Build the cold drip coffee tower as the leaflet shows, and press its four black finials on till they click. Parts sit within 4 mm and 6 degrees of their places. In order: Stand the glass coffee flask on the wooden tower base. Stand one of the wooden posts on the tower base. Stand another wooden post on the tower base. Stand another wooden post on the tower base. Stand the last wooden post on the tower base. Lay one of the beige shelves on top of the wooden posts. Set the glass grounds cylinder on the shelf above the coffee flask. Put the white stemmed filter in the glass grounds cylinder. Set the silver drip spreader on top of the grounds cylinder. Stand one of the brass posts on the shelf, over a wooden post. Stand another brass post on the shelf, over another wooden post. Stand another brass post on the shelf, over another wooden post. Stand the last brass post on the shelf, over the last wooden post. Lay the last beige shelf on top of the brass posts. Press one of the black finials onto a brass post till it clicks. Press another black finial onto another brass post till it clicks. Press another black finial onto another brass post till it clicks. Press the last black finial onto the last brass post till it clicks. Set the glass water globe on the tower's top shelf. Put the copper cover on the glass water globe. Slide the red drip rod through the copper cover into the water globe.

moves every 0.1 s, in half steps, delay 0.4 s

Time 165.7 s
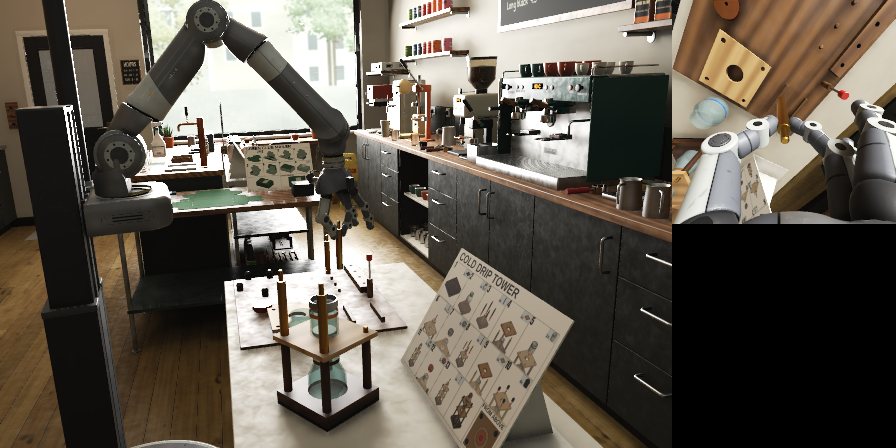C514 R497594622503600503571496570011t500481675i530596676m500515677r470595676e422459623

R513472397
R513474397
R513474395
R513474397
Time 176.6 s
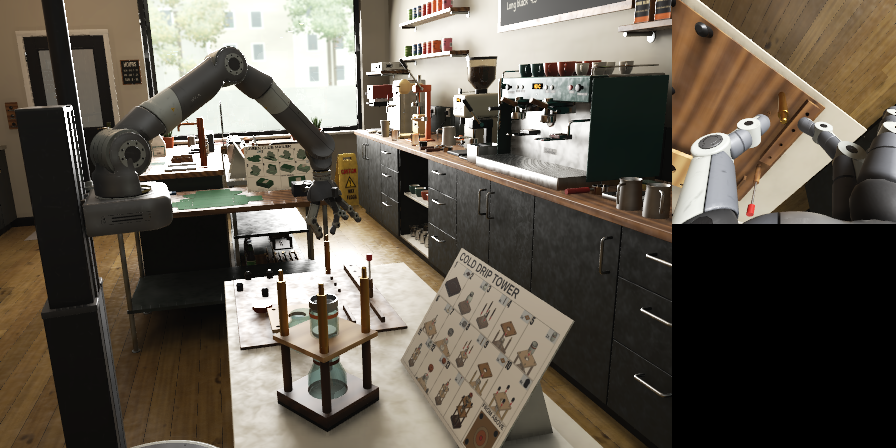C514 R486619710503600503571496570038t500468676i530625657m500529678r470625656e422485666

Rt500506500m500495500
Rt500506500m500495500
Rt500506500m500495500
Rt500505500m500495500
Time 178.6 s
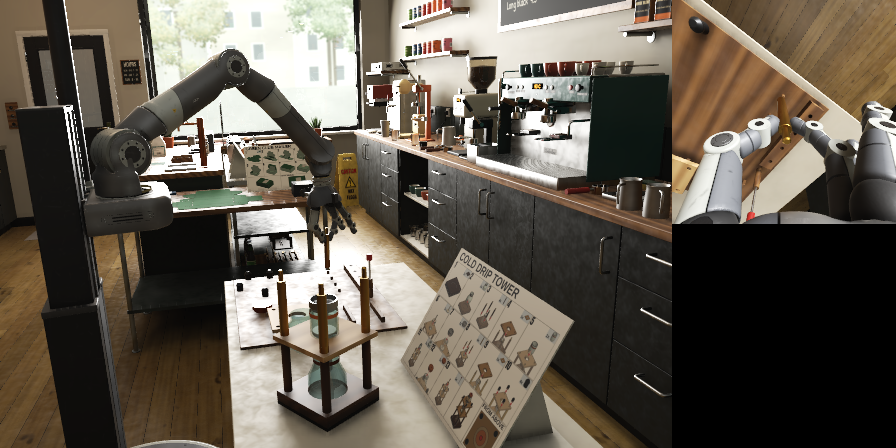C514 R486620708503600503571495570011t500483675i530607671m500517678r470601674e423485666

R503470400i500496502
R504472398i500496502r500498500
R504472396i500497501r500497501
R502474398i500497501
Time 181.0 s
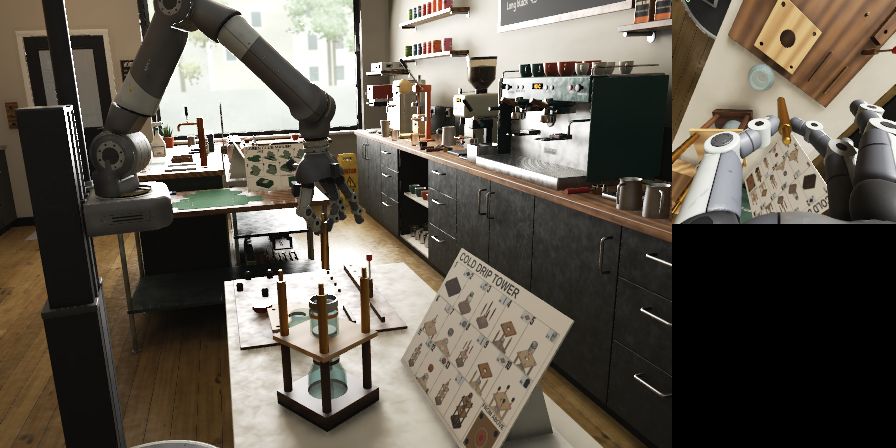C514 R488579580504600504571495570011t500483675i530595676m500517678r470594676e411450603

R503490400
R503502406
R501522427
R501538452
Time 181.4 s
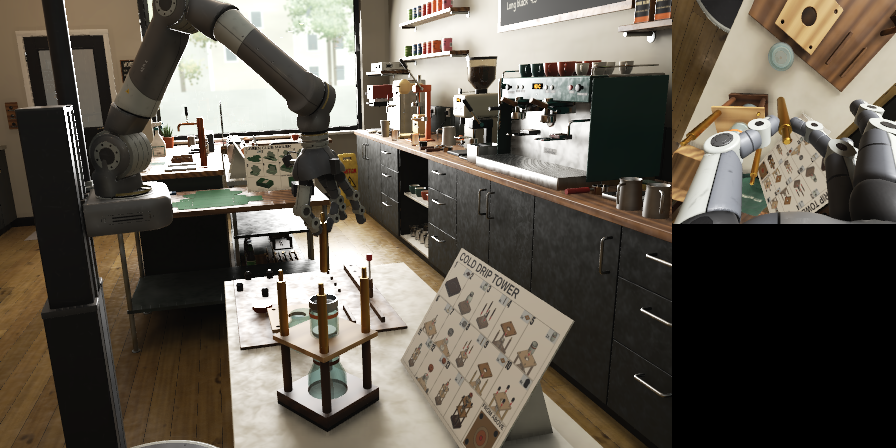C514 R488573554503600504571495570011t500483675i530595676m500517678r470594676e412452595

R501544477499500497500
R500544494
R498536499
R499522502
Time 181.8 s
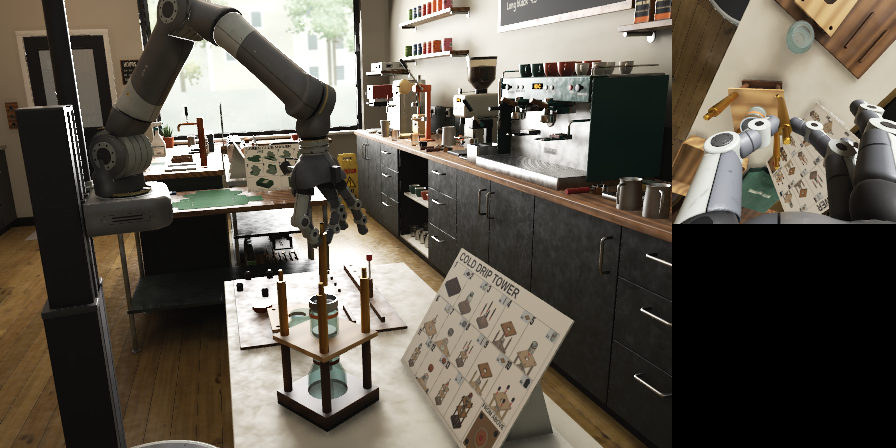C514 R488575536503600504571495570011t500483675i530595676m500517678r470594676e417457586

hold
R500502500
hold
hold
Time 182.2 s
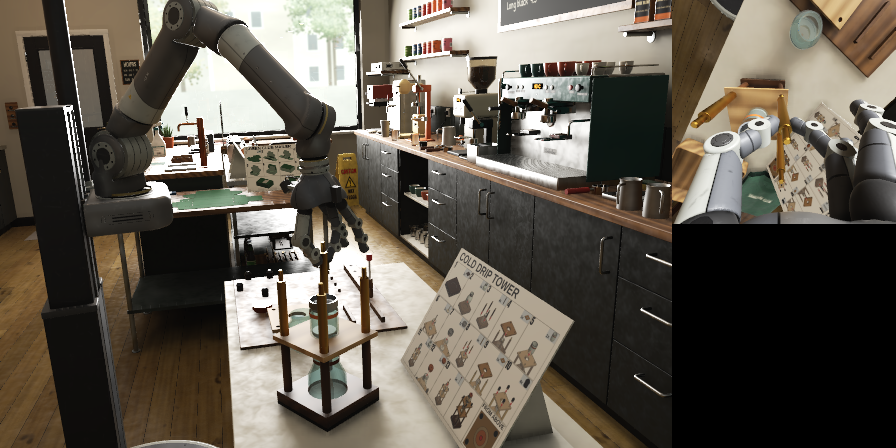C514 R488584534504600504571494570011t500483675i530595676m500517678r470594676e421461583

hold
hold
R499502502
R499506502
R498510499503500499500
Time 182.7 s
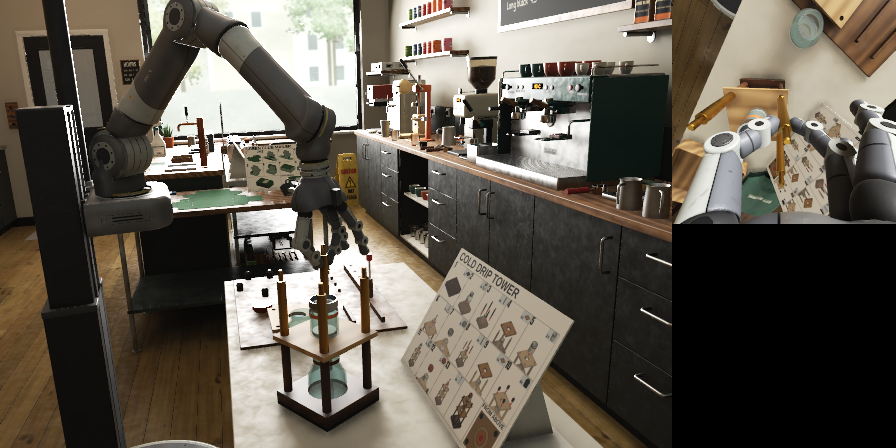C514 R488585534504600504571494570011t500483675i530595676m500517678r470594676e421461583

R498510499
R498508499
R499508502501500498500
R499508502
R498508499
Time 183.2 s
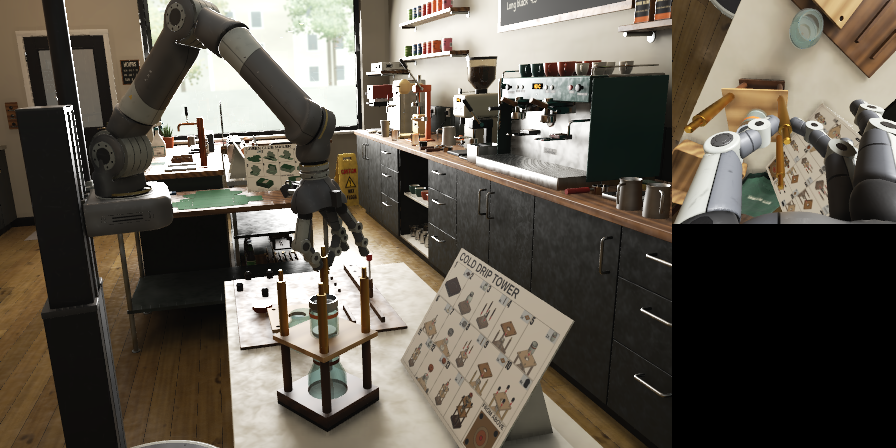C514 R488586534504600504571494570011t500483675i530595676m500517678r470594676e421462582

R500508500
R500508500
R500508500
R500510500t500528486m500457474
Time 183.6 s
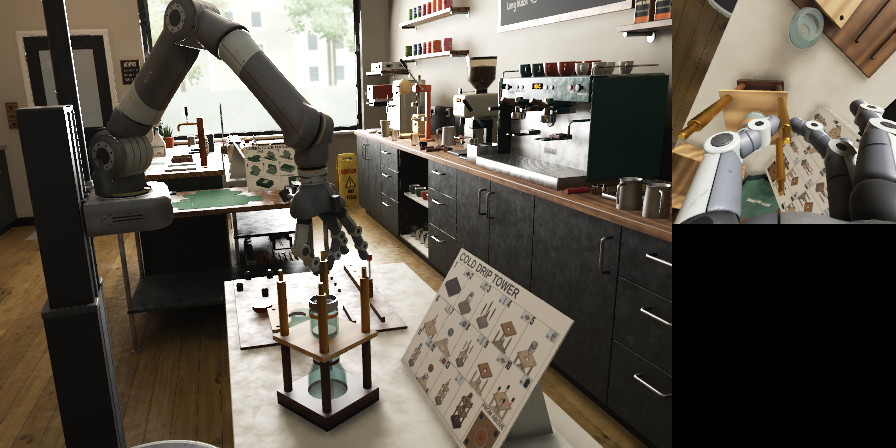C514 R488588534505600505571493570011t500483675i530595676m500517678r470594676e422462581

R499510502
R499508502
R500500500
hold
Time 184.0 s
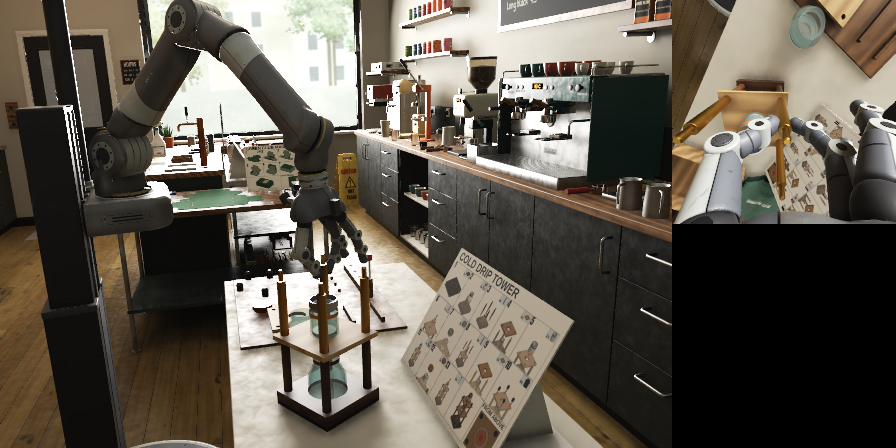C514 R488590534505600505571493570011t500483675i530595676m500517678r470594676e422463581

hold
hold
hold
hold
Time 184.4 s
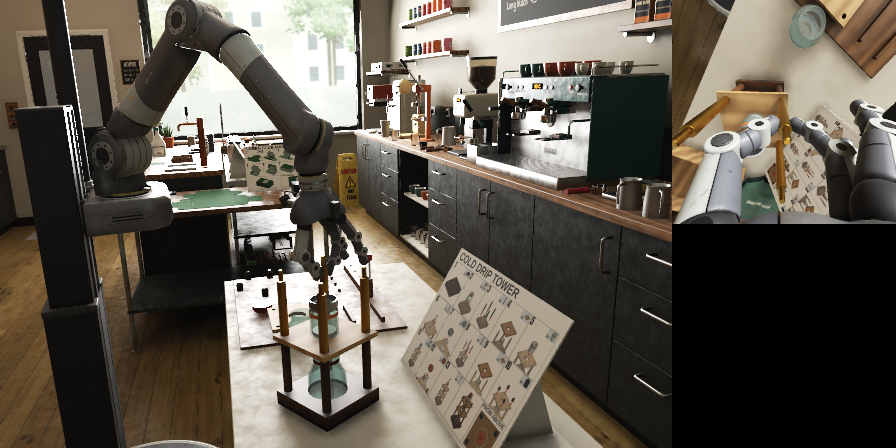C514 R488591534505600505571493570011t500483675i530595676m500517678r470594676e423463581

Rt500520491m500468484
R500498500t500506498m500490497
Rt500499500m500501500
Rt500498500m500502500
Rt500497499m500502499
Rt500496499i500502499m500503499r500502499
Rt500489500i500515492m500510500r500515492
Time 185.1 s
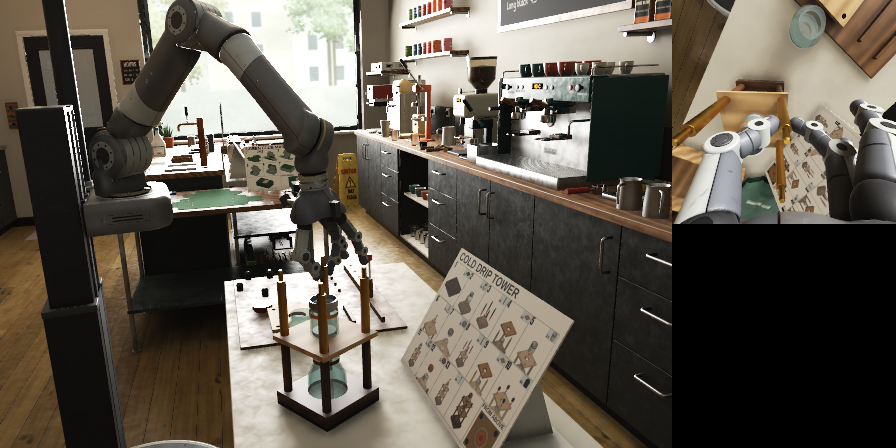C514 R488591534505600505571493570013t500482676i530595676m500518678r470594676e422463581

Ri500517491m500508501r500517491
Rt500493501i500516490r500516490
Ri500515490m500502500r500515489
R497484501i500512491r500513490
R497460501i500509493
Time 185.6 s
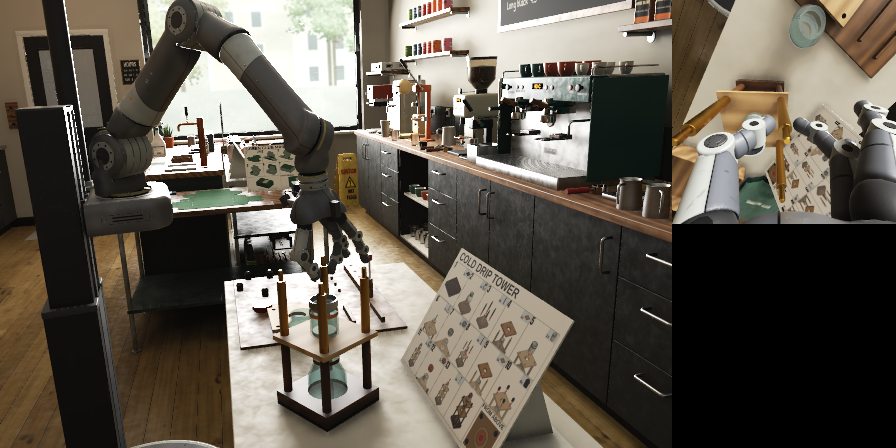C514 R488591534505600505571493570023t500476675i530599674m500523678r470599674e422463581

R498446506r500505496
R495446515i500504496
R490468537500504500500i500502498
R482496561499508502500t500499500
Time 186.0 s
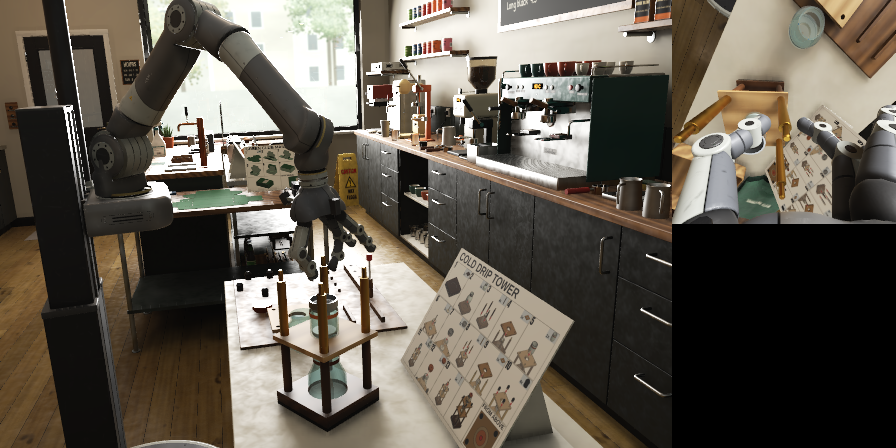C514 R488588534505600505571492570035t500470676i530621660m500528678r470621660e422462581

R476522580499512502500t500491500i500503497m500509500
R475540589499518502500t500482500m500517500
R473552590499522502500t500476500m500524500
R473556590499524504500t500473500m500526500
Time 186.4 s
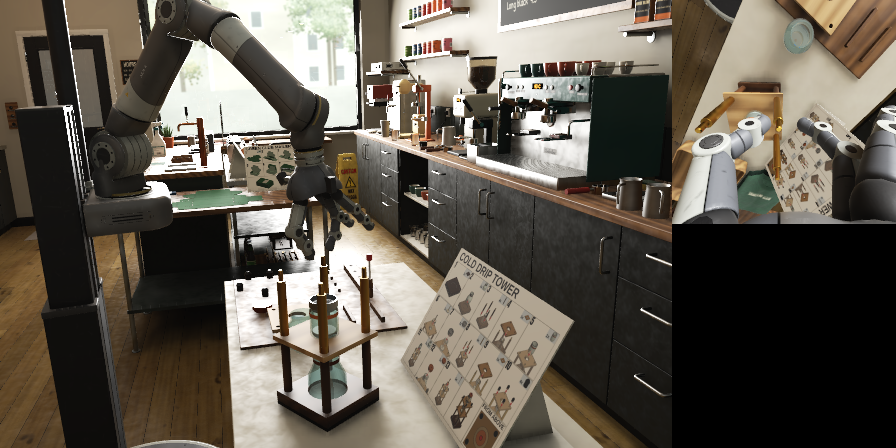C514 R486580540506600505573492568036t500470676i530622659m500529678r470624657e416457585

R473558590499524504500t500472500m500527500
R473560590499522502500t500471499m500527499
R473558588499522502500t500471499m500527499
R473556588499522502500t500481500m500521499
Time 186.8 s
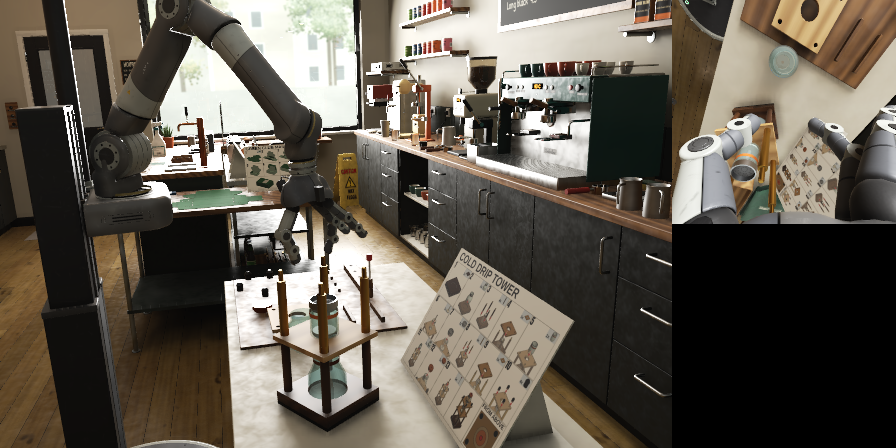C514 R481589560505600503582494557074t500451676i530622659m500548679r470624657e414453594

R473558588499522502500t500489501
R472560586499522502500t500497501m500503500
R475564582499522502500t500496499
R477570579499518502500e536534550
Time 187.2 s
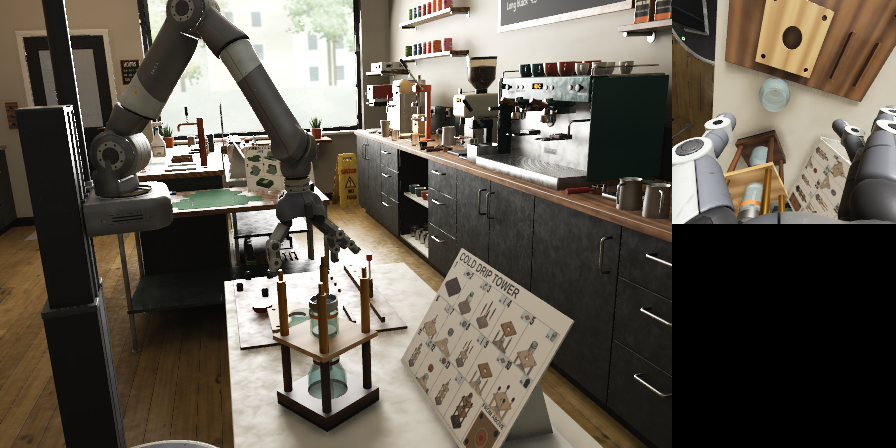C514 R475602580503600501591496541144t500417676i530622659m500584678r470624657e417455603

R480574569499512502500e542540539
R485574554500506500500e544544521
R490568530e541542503
R496558513t500499500e537538489
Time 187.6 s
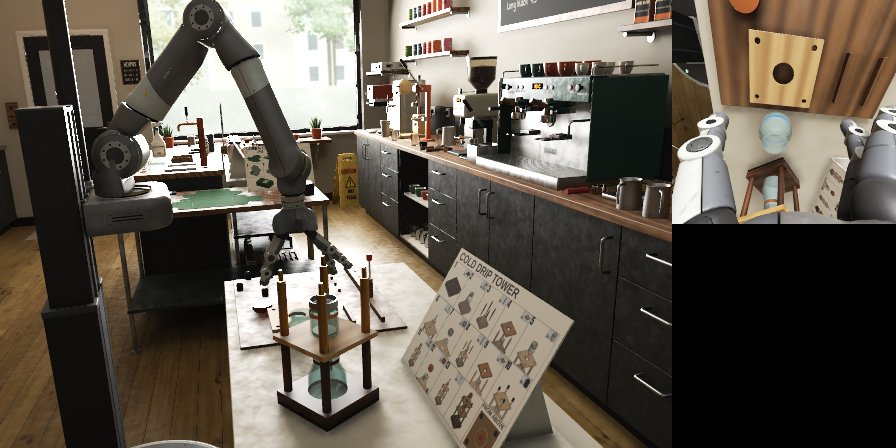C514 R470616598502600500597498525152t500410677i530622659m500591678r470624657e423459613

R499542504e528530484
R500526500e520520485
R498514499e510510489
Re504504493
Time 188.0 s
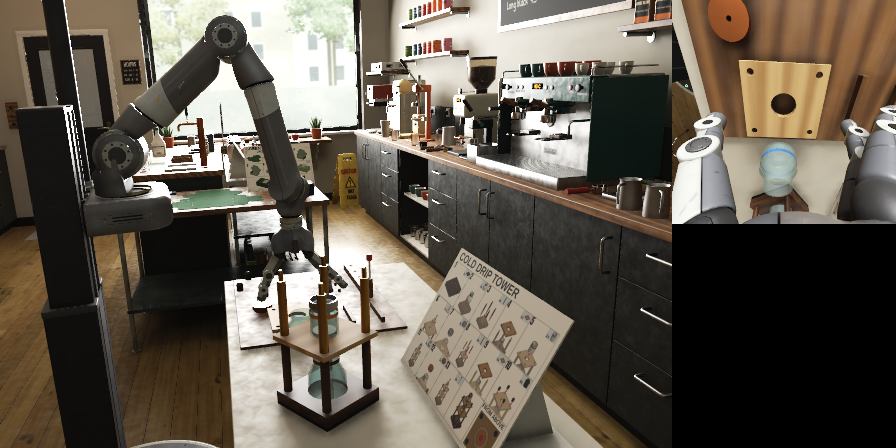C514 R467632608501600499598499520152t500408676i530622659m500591678r470624657e433469620

R500502500
hold
R500500500
hold
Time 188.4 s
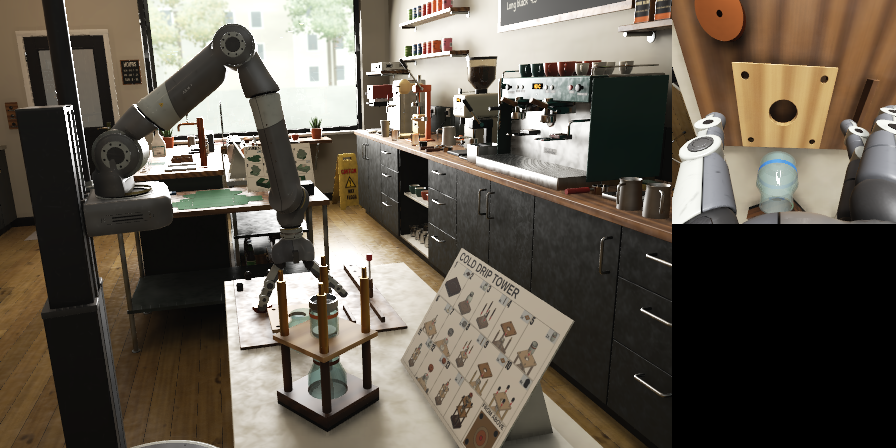C514 R466638608501600500598499520152t500407676i530622659m500591678r470624657e438474618

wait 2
Ri500498501r500495504
Ri500487509r500484512
Ri500476515r500473517
Ri500481511r500473516
Ri500490505r500482510
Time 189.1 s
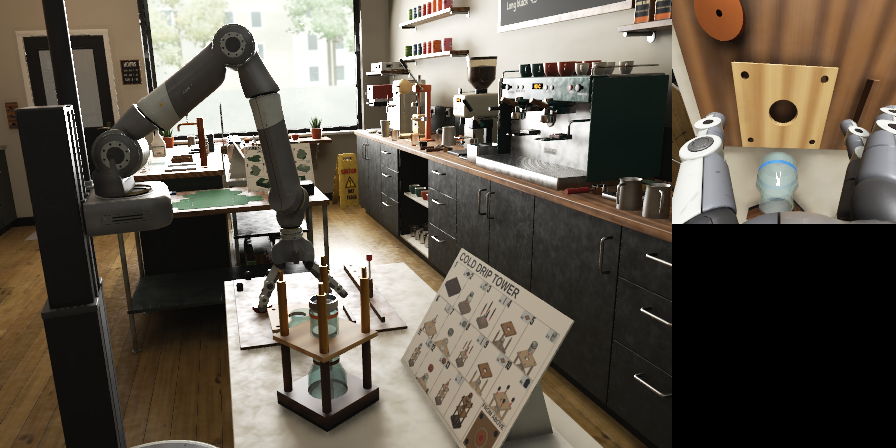C514 R467638609501600500598499521152t500407676i530622659m500591678r470624657e438474617

Ri500499499
Ri500504497
Ri500505496r500498500
R500504500i500506496r500499500
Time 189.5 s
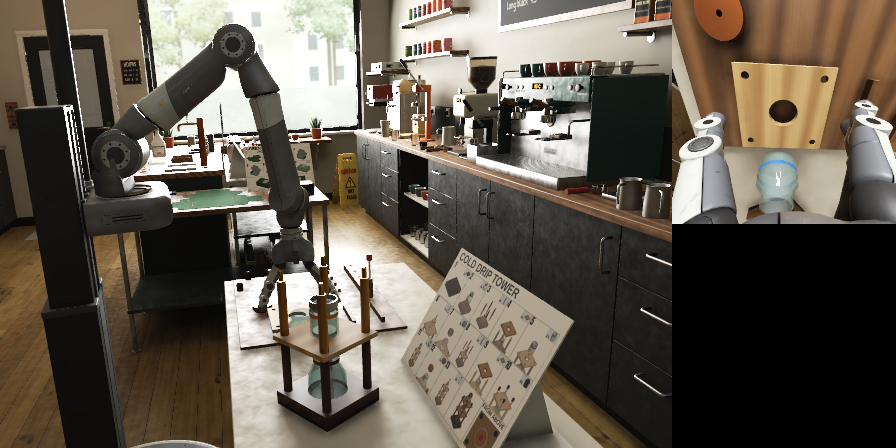C514 R467638609501600500598499521152t500407676i530596677m500591678r470600674e438474617

R500518500i500506496
R500532500i500506496
R500536500i500506496
R500532500i500506496
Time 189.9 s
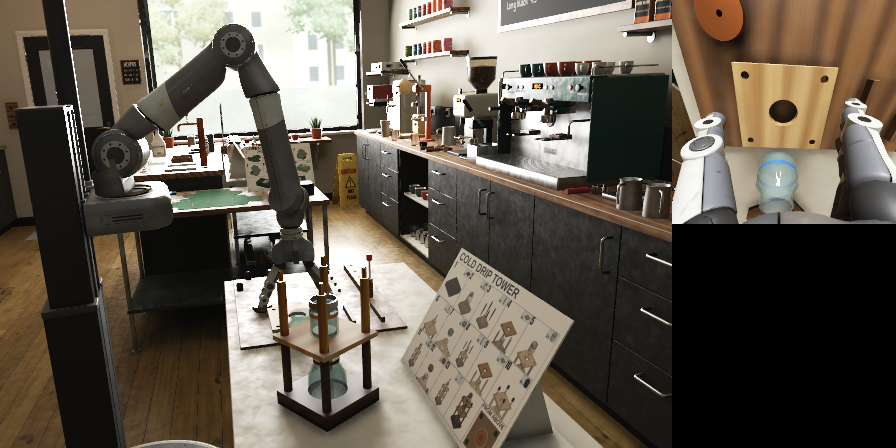C514 R467638609501600500598499521152t500407676i530589681m500591678r470591678e438474617

R500524500i500506496
R500516500i500506496
Ri500506496
R500502500i500502498
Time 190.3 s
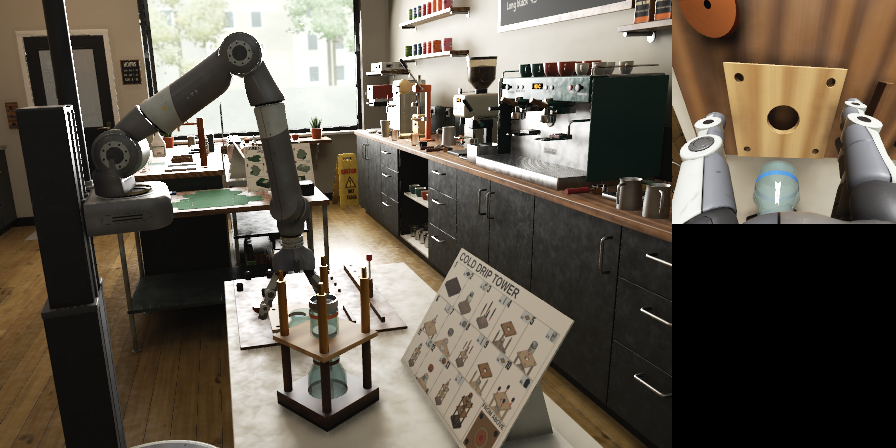C514 R467645609501600500598499521152t500407676i530589681m500591678r470591678e442479616

Ri500505496
Rt500505500i500503496m500494500r500495500
Ri500502497
Rm500495500r500496500
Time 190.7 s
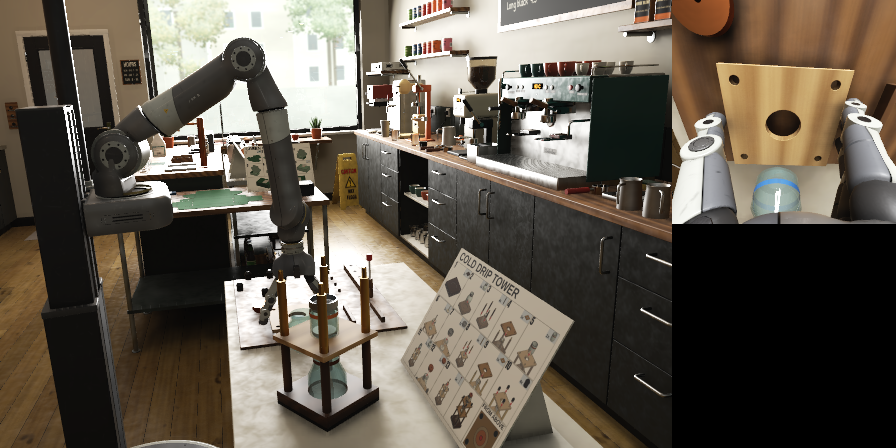C514 R467647609501600500598499520152t500407676i530589681m500591678r470591678e444482614

Rt500498500m500495500r500496500
Rm500498500r500496500
Rt500498500m500501500r500496500
Rm500502500r500496500
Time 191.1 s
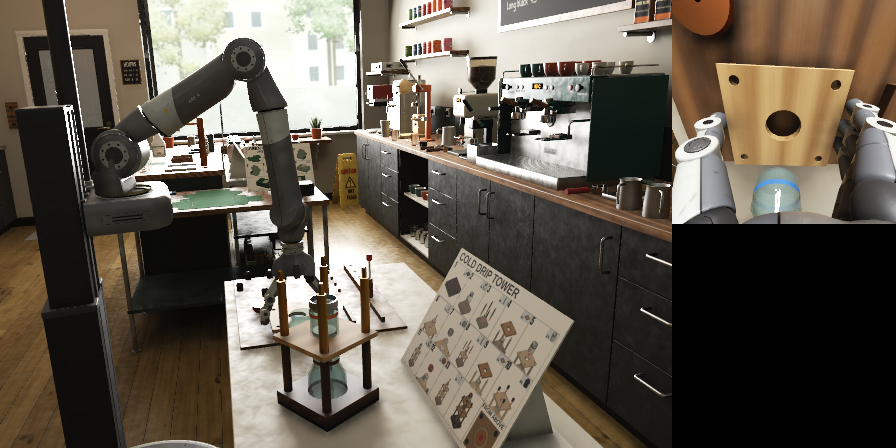C514 R467648609501600500598499521150t500412676i530590678m500585678r470586678e444482614

Rt500503501i500498501m500497501r500499500
Rt500508503i500496502m500494501r500498501
Rt500513505i500493503m500492502r500496502
Rt500512504r500494502
Ri500496501m500493502r500493502
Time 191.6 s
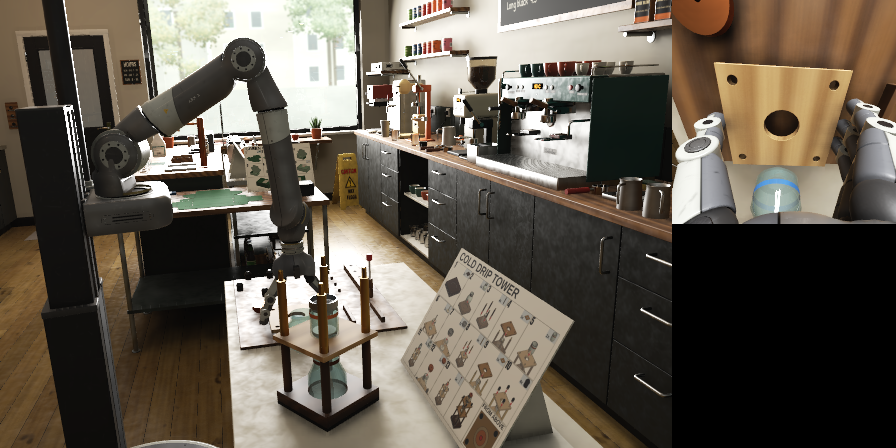C514 R467648609501600500598499521152t500409676i530591678m500584678r470581678e444482614

hold
R500498500m500492502r500492502
R500486500
R500468500t500509503
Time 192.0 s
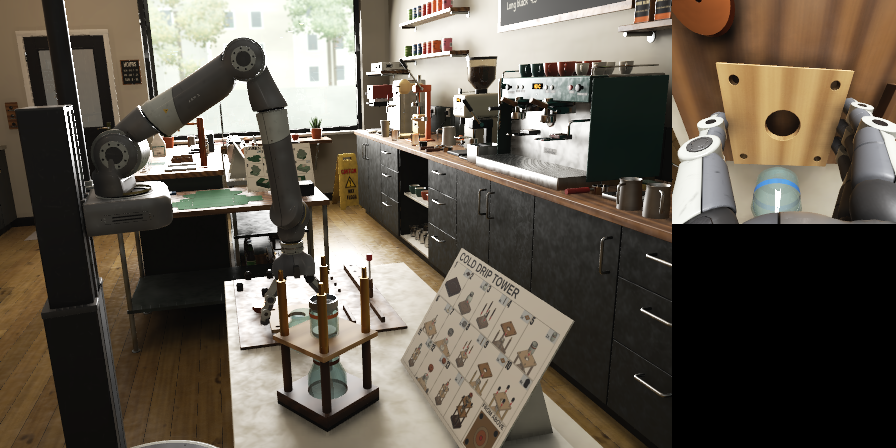C514 R466647609501600500598499521147t500412677i530585681m500582678r470582678e444482614

R499444496
R501422492500498500500
R504406482502494501500
R507398471499490502500
R510400461499486502500e434440504
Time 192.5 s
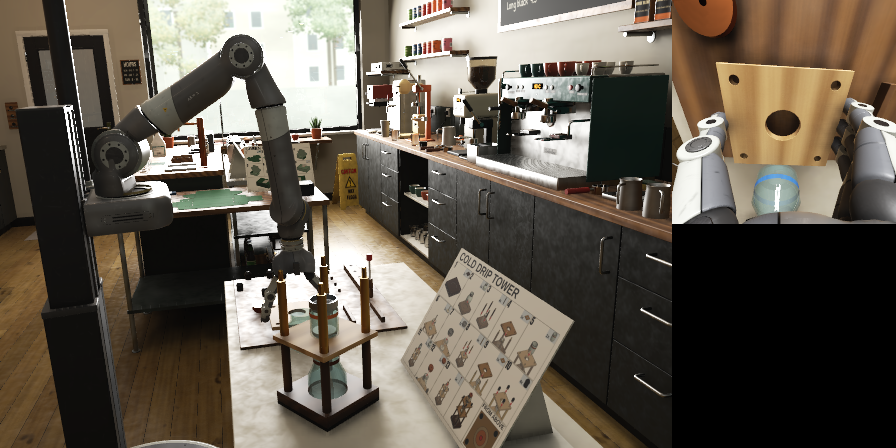C514 R467645609501600500598499521146t500412677i530584680m500582678r470582679e442479615

R513404454499484502500e437448492
R514406444499484502500e443454481
R515410435499484502500e449460475
R517416430499484502500e456468473
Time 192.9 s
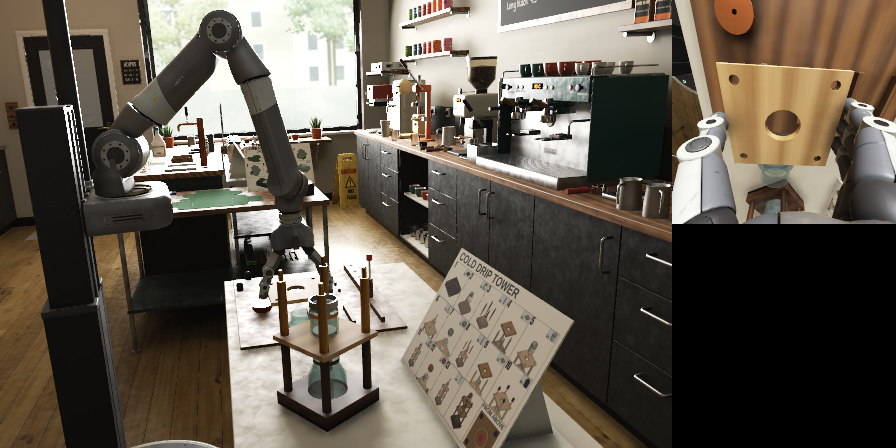C514 R467624605502600500597498525146t500412677i530584680m500582678r470582679e429464616

R520420426499484502500
R521424423499484502500
R521430416500486500500
R522438413500486500500
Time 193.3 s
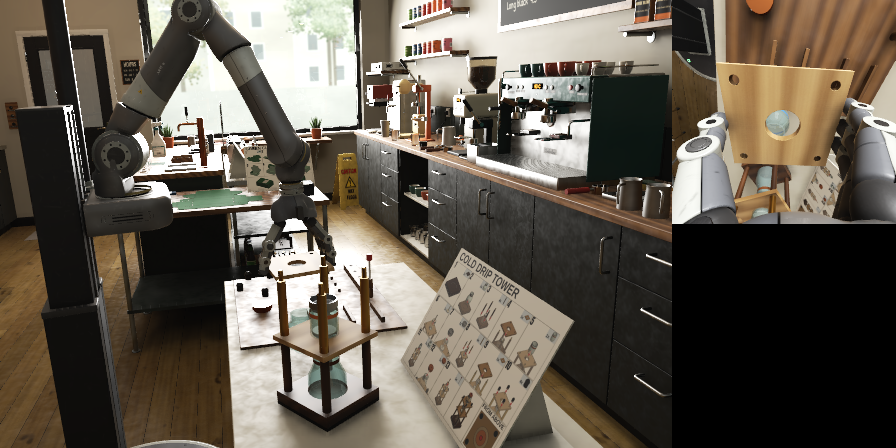C514 R470603593501600501593498537146t500412677i530584680m500582678r470582679e416453612

R523442409499484502500
R524448407499484502500
R525454405498484499500
R526458401498484499500
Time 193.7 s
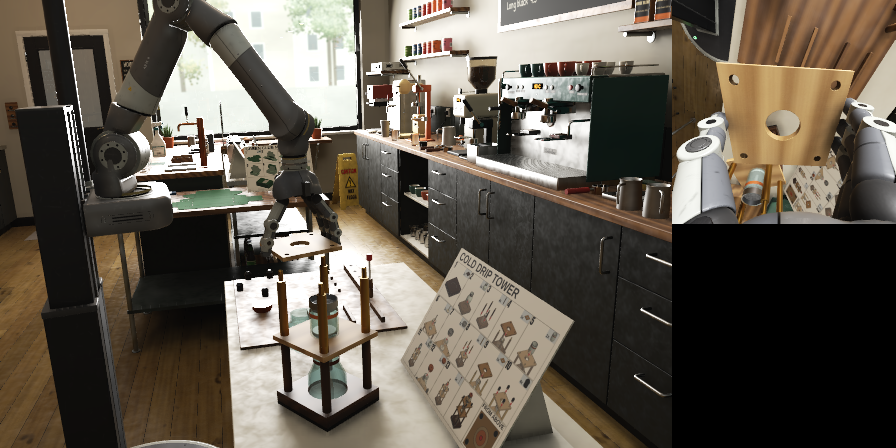C514 R474587576501600501588498548146t500412677i530584680m500582678r470582679e409449606

R525464399500484500500
R525470399500486500500
R525474397498488499500t500508503i500498501m500491502
R525482399498490499500
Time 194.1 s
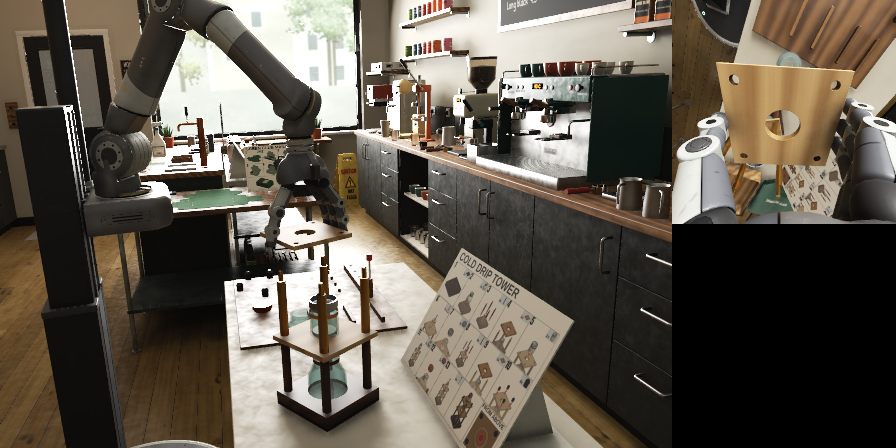C514 R479575555501600501581499559146t500412677i530584680m500582678r470582679e409450598

R525494405500494500500
R520516425
R513536447498498499500
R506546477
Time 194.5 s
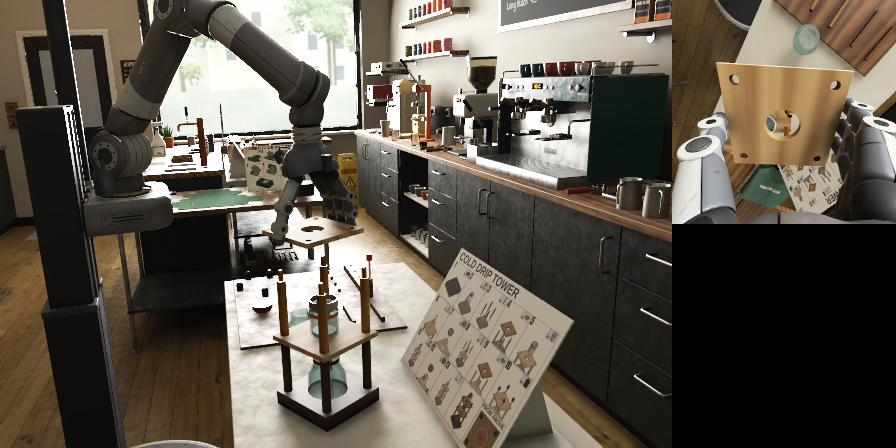C514 R484568532501600501573499568146t500412677i530584680m500582678r470582679e415455588

R502544494e518516497
R499536502
R499522502
R499510502
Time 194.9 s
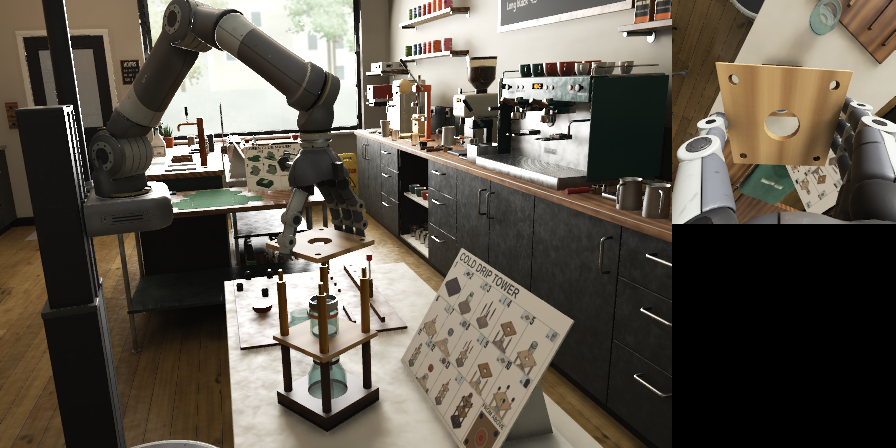C514 R488571515500600502571499570147t500411677i530583681m500581678r470581679e422464577

hold
hold
hold
hold
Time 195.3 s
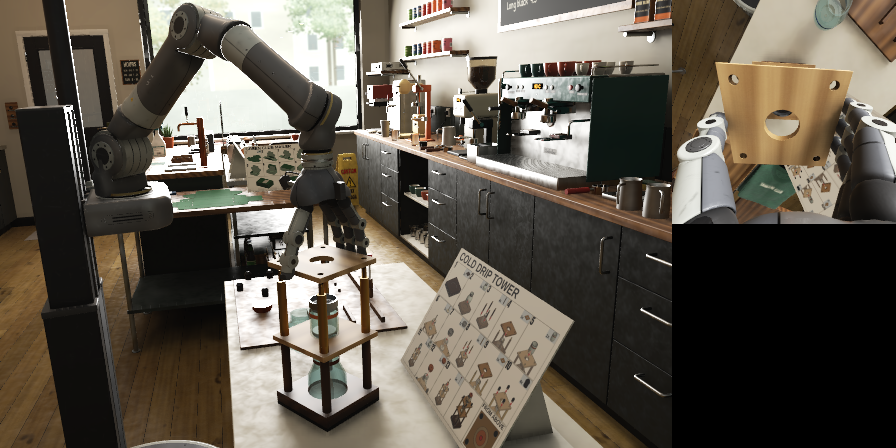C514 R489579514500600501571499570147t500411677i530583681m500581679r470581679e425467576

R498500499
R498504499
R500508500
R500510500
R500510500
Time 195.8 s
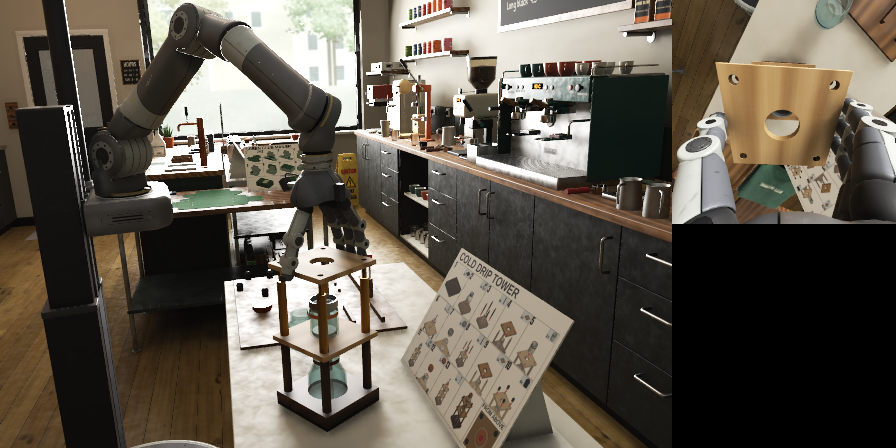C514 R489579514500600501571499570147t500411677i530583681m500581679r470581679e425467577

R500508500
R500508500
R500508500
R498510499
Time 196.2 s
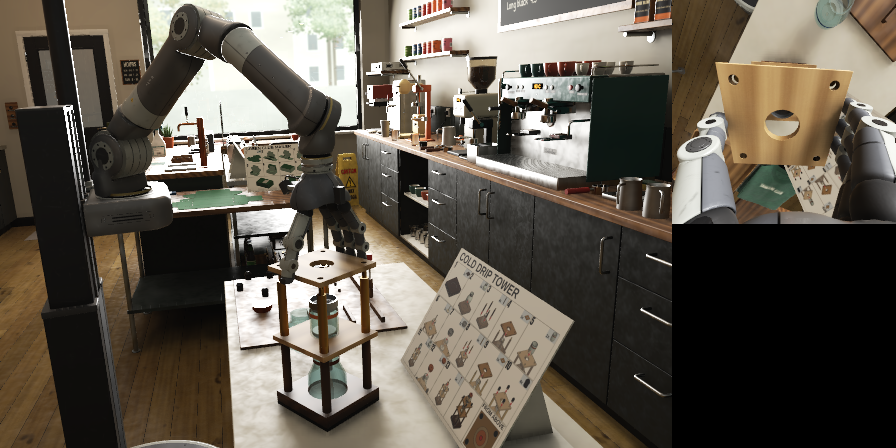C514 R489581514500600501571499570147t500411677i530583681m500581679r470581679e425468576

R498510499
R500508500
R499508502
R499510502
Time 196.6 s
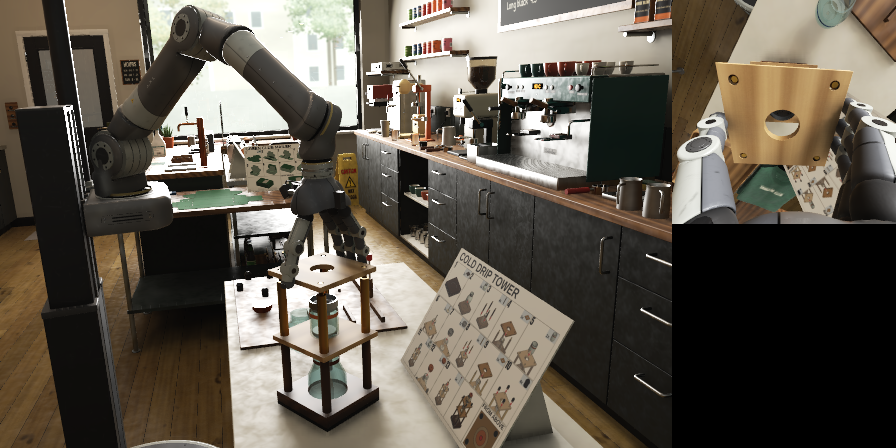C514 R489583514500600501571499570147t500411677i530583681m500581679r470581679e426468576

R500510500
R500508500t500508502
hold
hold
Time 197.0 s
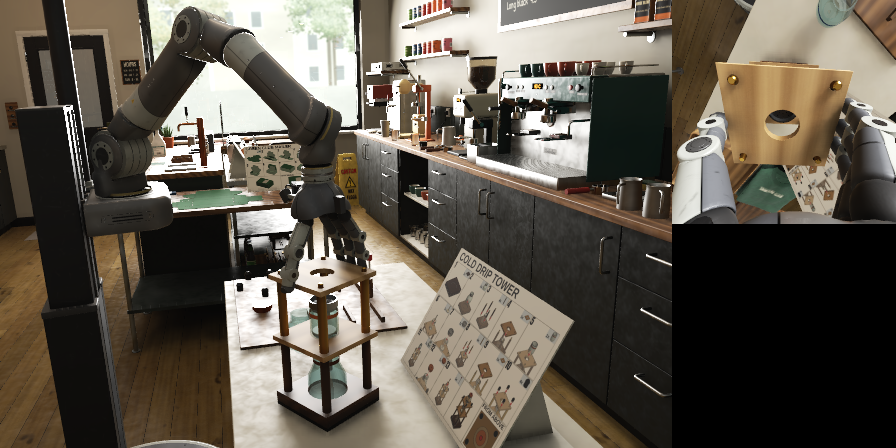C514 R488585514500600501571499570147t500411677i530583681m500581679r470581679e427469575

hold
Rt500509503i500500499m500492502r500494501
Rt500506503i500504498m500495502r500503500
Rt500502501i500510496m500501501r500521493
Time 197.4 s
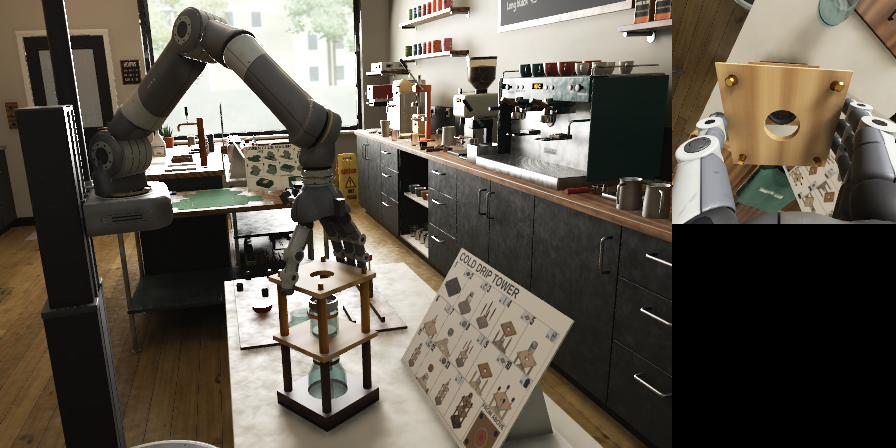C514 R489586514501600500571499570147t500411676i530583681m500581678r470581679e427469575

Rt500500501i500527488m500506500r500532487
R500504500t500499500i500535480m500508500r500530486
Rt500498500m500505500r500521487
Rt500497499i500516488m500503500r500513489
Rt500497499r500508493
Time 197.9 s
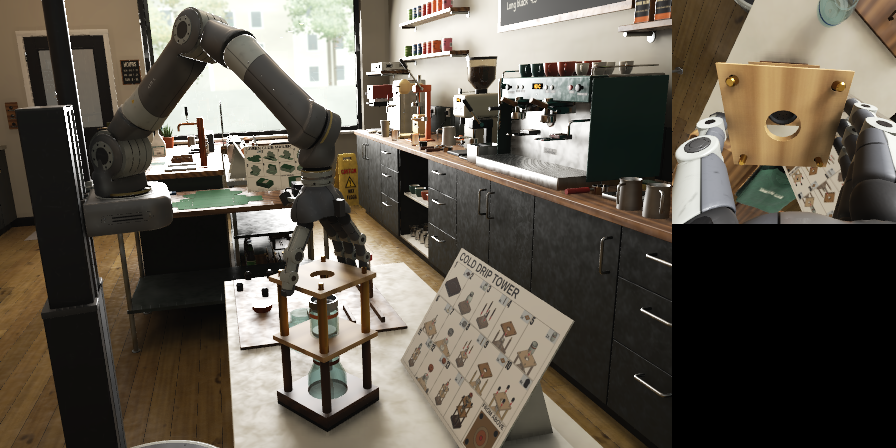C514 R488586514501600501571499570149t500411677i530590678m500584679r470593675e427470575

hold
hold
R500474500
R499450502
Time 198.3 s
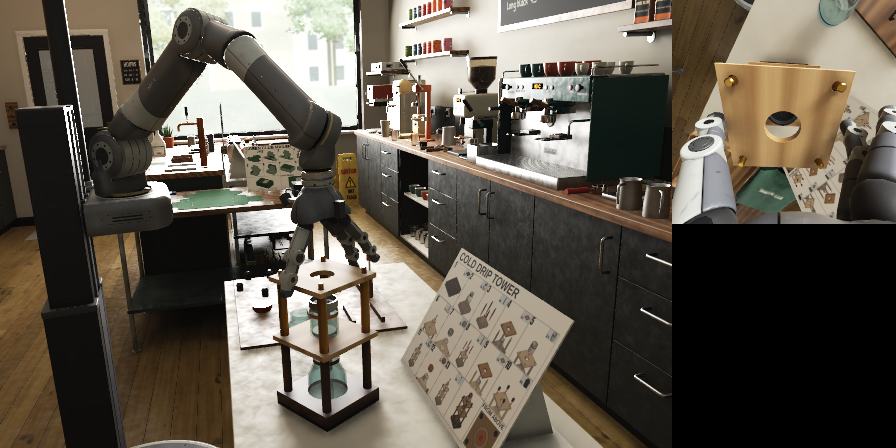C514 R488587514500600501571499570152t500408676i530623659m500591678r470621660e427470575

R494438513
R488442530
R479460558
R470482585t500504500m500495500
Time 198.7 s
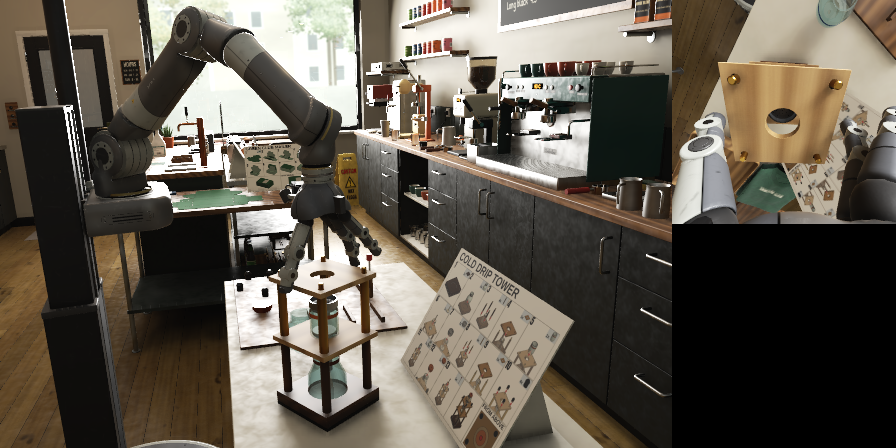C514 R489583514501600500571499570152t500407676i530624657m500591678r470625657e426469575

R466502598t500512500m500488500
R465514600t500512500
R465522600t500510499m500490499
R465524602502500501500t500508499m500490499
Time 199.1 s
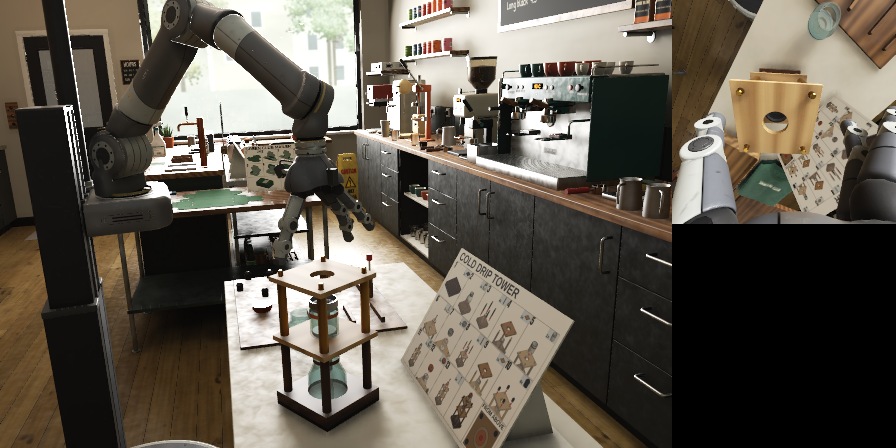C514 R485573524501600500571499570152t500407676i530624657m500591678r470625657e420461581

R463524601t500507500m500489500
R463526600t500507500m500488500
R466528598t500507500m500488500
R465530600502500501500t500507500m500488500
